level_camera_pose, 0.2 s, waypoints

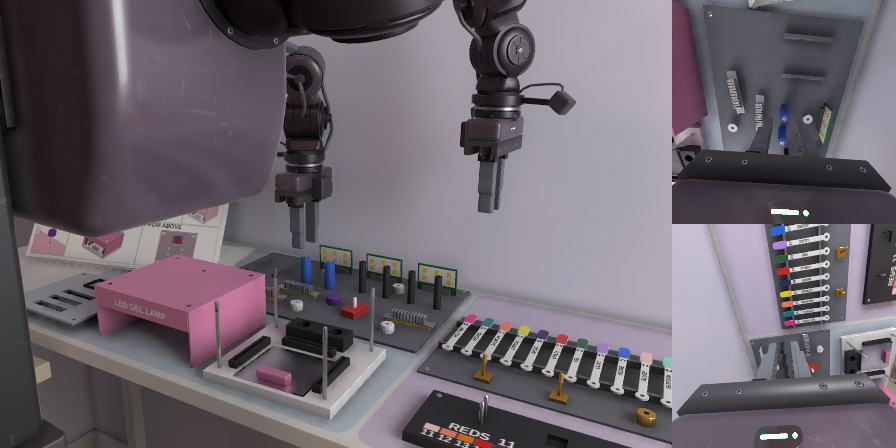R 222 187 801, 0 100 0, -55 0 -84, 18. L -51 292 960, 0 100 0, 50 0 87, 32. Base. Camera 375, 0 27 96, 100 -1 0
R555547450500600500445500416018 L487573490500600500550500587032 B500500500

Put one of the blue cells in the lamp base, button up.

L487576490
